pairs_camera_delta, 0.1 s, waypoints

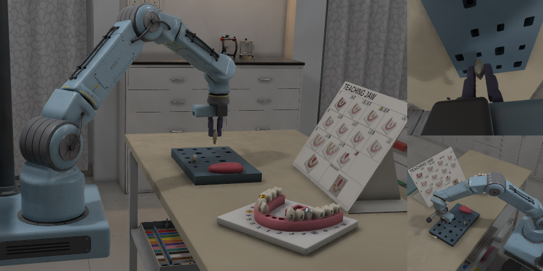R 42 -10 1817, -3 98 22, -96 4 -29, 15. Base. Camera 494, 3 -97 -23

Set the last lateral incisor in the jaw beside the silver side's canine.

position x=+6 y=-15 z=-27 rotation rx=-0.2 ry=+0.4 rz=+0.2 grip=-4 | base forward=+0 left=+0 turn_left=+0.0
